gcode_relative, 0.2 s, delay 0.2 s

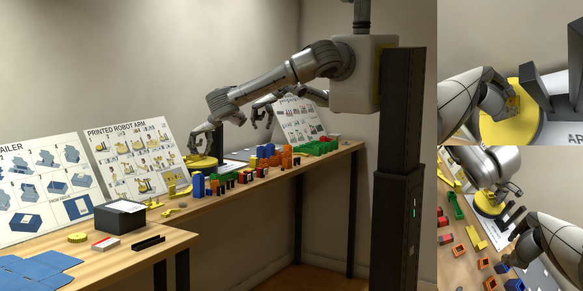R 529 -87 192, 0 0 -100, 89 45 0, 20, tips 14 25 134, 17 76 135, 7 47 80, -11 43 71. L 702 127 89, 1 -2 -100, -91 -40 0, 23, tips 15 -31 134, 26 -69 135, 7 -71 135, -11 -44 67. Base. Camera -758 2058 604, 57 -80 -20, -82 -58 0

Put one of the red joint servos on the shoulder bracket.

T1 G91 G1 X-0.3 Y0.4 Z0.2
T2 G91 G1 X0.1 Y0.7 Z-0.9 A0.0 B0.2 C-18.0 S2.6
T2 M100 (thumb) 0.3 -2.1 -0.7
T2 M100 (index) -0.1 1.1 -0.5
T2 M100 (middle) 0.0 1.6 -0.5
T2 M100 (ring) 0.0 0.1 -1.0
